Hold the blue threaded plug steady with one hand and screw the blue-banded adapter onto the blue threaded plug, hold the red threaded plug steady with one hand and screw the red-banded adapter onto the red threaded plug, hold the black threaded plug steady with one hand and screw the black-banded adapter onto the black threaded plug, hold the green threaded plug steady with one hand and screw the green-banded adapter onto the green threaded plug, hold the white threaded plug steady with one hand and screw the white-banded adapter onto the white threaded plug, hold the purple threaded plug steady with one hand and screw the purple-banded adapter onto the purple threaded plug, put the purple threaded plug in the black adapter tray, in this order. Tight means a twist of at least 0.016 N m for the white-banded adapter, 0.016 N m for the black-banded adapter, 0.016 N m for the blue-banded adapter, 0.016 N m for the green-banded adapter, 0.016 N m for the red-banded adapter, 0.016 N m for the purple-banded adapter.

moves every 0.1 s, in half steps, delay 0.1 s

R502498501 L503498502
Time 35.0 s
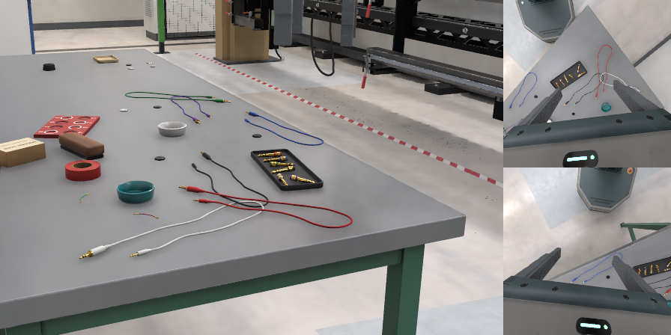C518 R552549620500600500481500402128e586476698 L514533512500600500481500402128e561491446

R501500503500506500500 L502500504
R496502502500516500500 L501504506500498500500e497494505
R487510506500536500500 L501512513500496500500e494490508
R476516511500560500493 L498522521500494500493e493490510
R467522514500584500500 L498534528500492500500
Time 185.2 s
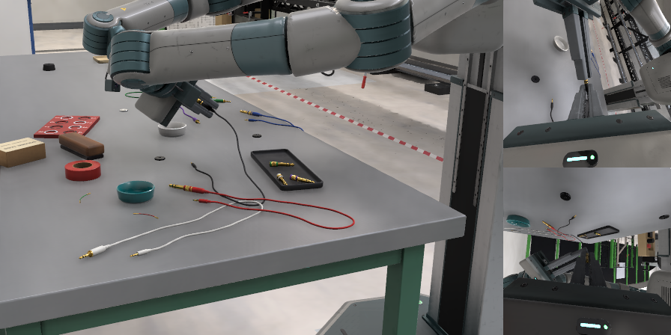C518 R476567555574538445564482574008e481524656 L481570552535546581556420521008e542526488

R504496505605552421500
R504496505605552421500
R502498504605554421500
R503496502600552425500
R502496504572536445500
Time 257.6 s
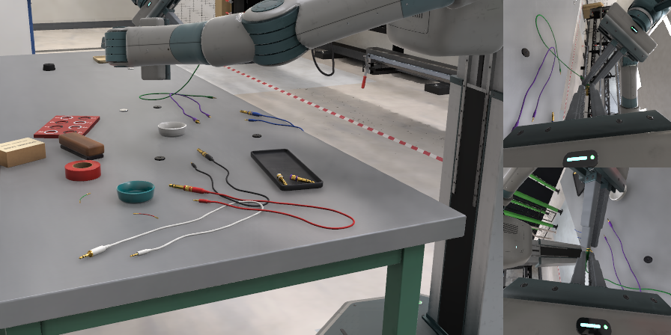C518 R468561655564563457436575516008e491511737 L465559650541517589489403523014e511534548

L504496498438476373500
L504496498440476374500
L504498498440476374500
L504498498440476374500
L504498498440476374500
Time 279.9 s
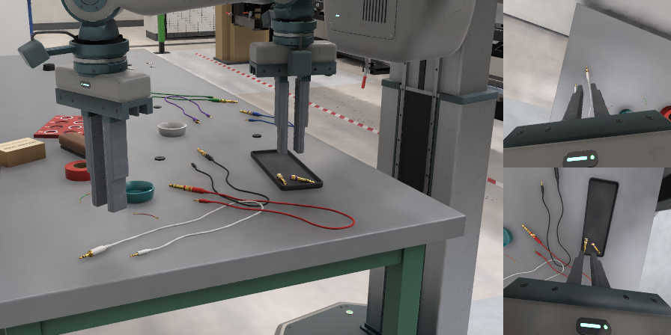C518 R516580517500600500597500525017e457511578 L454580456500600500423500564020e538499467

hold
R501500503500500500494
R501502506
R503506509500500500497
R506514513
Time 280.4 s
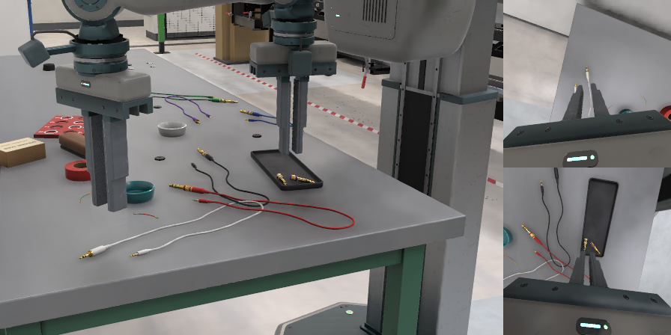C518 R516580517500600500597500525005e457511578 L454580456500600500423500564020e538499467

R507524519500500500495
R507536522
R507544522
R506544516
R505540511500502500500
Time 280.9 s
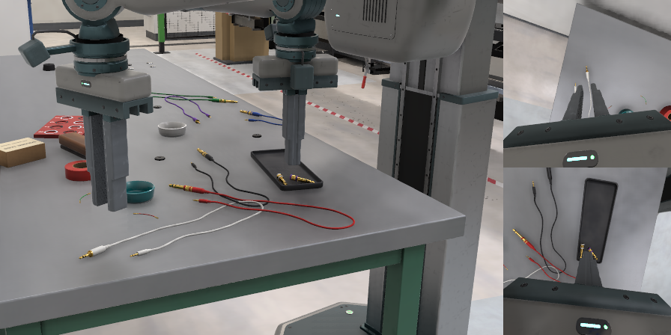C518 R517587521500600500597500525000e457516580 L454579456500600500423500564020e538499467

R503530507
R502522504
R504510505
R506504509
R509500516
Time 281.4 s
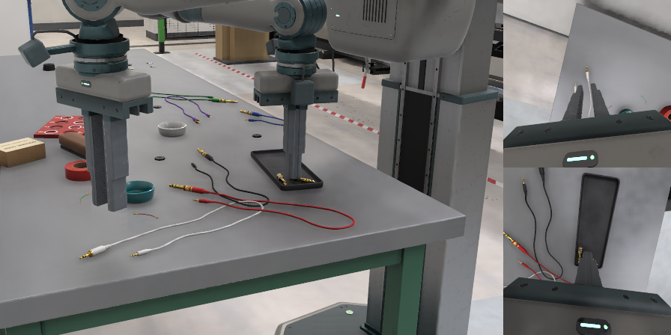C518 R518592521500600500597500524000e457518580 L454579456500600500423500564020e538499467

R511502519
R512500522
R512502522
R511502519
R509500516
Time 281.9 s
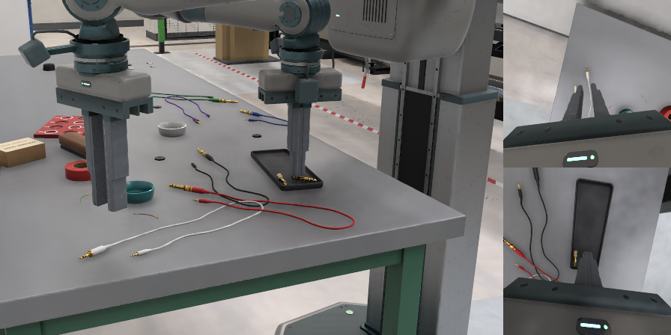C518 R519592525500600500597500524000e456519581 L454579456500600500423500564020e538499467

R505498511
R503494507
R501486503
R499478502500500500514
R493478496500500500509
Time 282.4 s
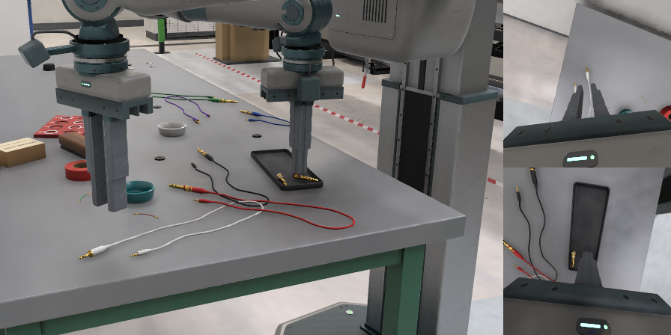C518 R520590526500600500597500524013e456518581 L454580456500600500423500564020e538499467

R486484488
R476490475
R467494466498500499507
R467494466
R473496472
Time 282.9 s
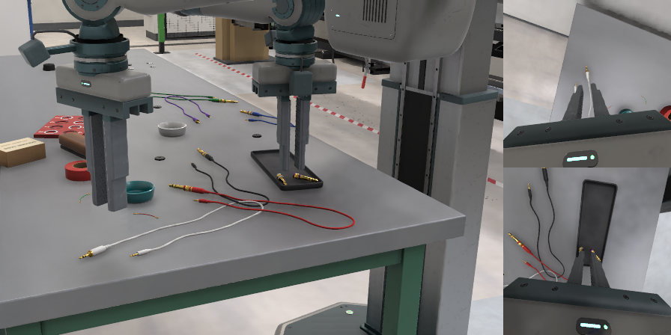C518 R516588521500600500597499524015e456516581 L454579456500600500423500564020e538499467

R484496485499500502500
hold
hold
hold
hold
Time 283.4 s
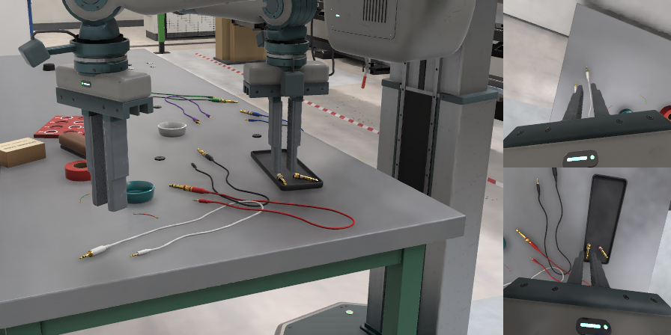C518 R513588518500600500597500524015e456515580 L454579456500600500423500564020e538499467

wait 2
R498498506500500500494
R496498509500500500491
R491500518
R488504526500500500495
R488512526
